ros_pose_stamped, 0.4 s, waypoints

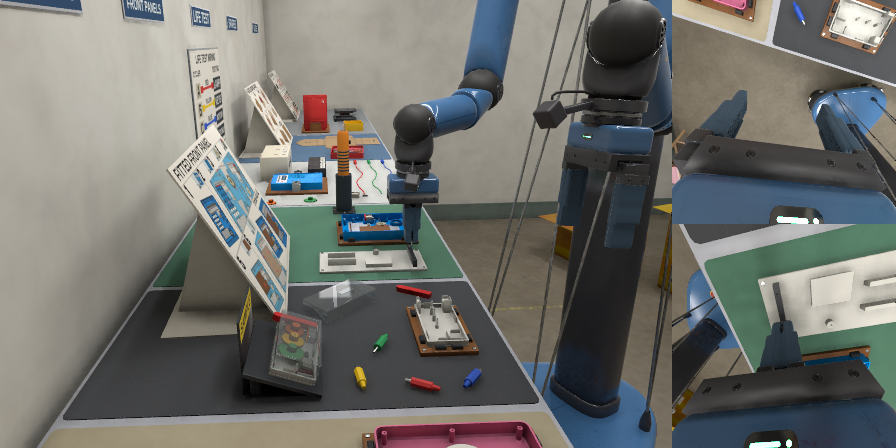R 462 -23 853, 0 0 -100, 90 -43 0, 3. L 493 404 1006, 11 5 -99, -34 -94 -8, 94. Base. Camera 1050 813 1227, -42 -85 -32, -89 45 -2
right_pose: {position: {x: 0.4618, y: -0.0232, z: 0.8527}, orientation: {x: 0.845, y: 0.534, z: 0.003, w: 0.000}}
right_gripper: {position: 0.0027}
left_pose: {position: {x: 0.4934, y: 0.4038, z: 1.0059}, orientation: {x: -0.983, y: 0.176, z: -0.049, w: 0.034}}
left_gripper: {position: 0.0940}
base: {forward: 0.0000, left: 0.0000, turn_left: 0.000}

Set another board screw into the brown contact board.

right_pose: {position: {x: 0.4388, y: -0.1153, z: 0.8578}, orientation: {x: 0.845, y: 0.534, z: -0.001, w: -0.002}}
right_gripper: {position: 0.0000}
left_pose: {position: {x: 0.4934, y: 0.4037, z: 1.0059}, orientation: {x: -0.983, y: 0.176, z: -0.049, w: 0.034}}
